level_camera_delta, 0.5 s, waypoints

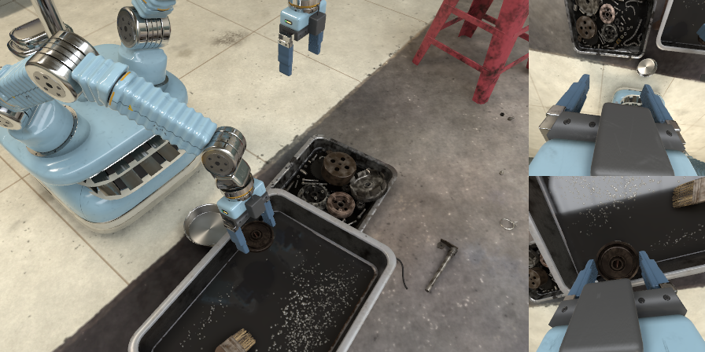R -29 766 469, 24 95 -21, -66 0 -76, 77. L 73 539 783, 0 100 0, -66 0 -76, 94. Camera 1090, -1 77 63, 100 1 0

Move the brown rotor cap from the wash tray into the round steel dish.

R415503596501501501485 L500500500500500500500
